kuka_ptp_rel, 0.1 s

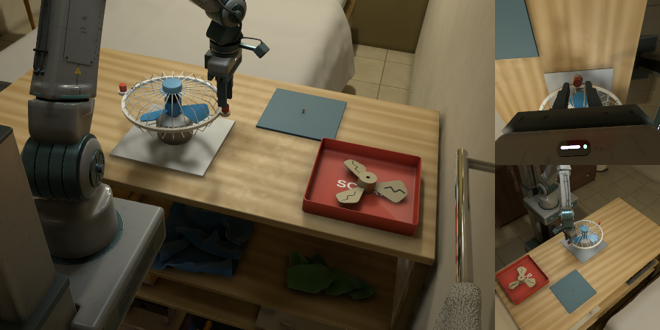R joints -8 25 -36 111 19 49 55, 492 -161 159, 1 -1 -100, -100 5 -1, 30. Torso joints 500. Base. Camera -529 -448 816, 76 17 -63, 24 -97 4

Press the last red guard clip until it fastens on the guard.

GRIP(0.0)
